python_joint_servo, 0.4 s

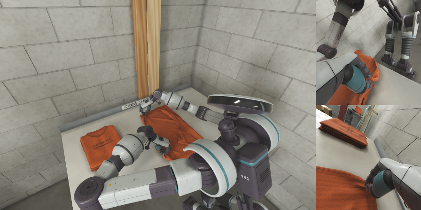R joints 91 14 -50 70 68 -70 -29, 884 70 52, 3 4 -100, 39 92 5, 0, tips 20 57 149, 29 67 154, 6 65 152. L joints 101 71 -84 134 -69 63 118, 421 174 65, -1 -4 -100, 42 91 -4, 0, tips 23 -52 151, 30 -71 154, 6 -67 152. Torso joints 387. Base. Camera -85 572 1004, 66 -44 -61, -54 -84 2
right.servo_j([1.580, 0.252, -0.865, 1.223, 1.190, -1.219, -0.504])
right.gripper.move(0.000)
right.move_thumb(0.020, 0.057, 0.149)
right.move_index(0.029, 0.067, 0.154)
right.move_middle(0.006, 0.065, 0.152)
left.servo_j([1.762, 1.244, -1.467, 2.335, -1.213, 1.095, 2.058])
left.gripper.move(0.000)
left.move_thumb(0.023, -0.052, 0.151)
left.move_index(0.030, -0.071, 0.154)
left.move_middle(0.006, -0.067, 0.152)
torso.move(0.387)
base.move(0.000, 0.000, 0.000)

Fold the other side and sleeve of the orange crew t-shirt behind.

right.servo_j([1.584, 0.258, -0.860, 1.222, 1.203, -1.230, -0.519])
right.move_thumb(0.021, 0.050, 0.153)
right.move_index(0.030, 0.065, 0.155)
right.move_middle(0.005, 0.065, 0.154)
left.servo_j([1.770, 1.237, -1.459, 2.342, -1.212, 1.095, 2.084])
left.move_thumb(0.024, -0.068, 0.144)
left.move_index(0.029, -0.056, 0.148)
left.move_middle(0.006, -0.063, 0.150)
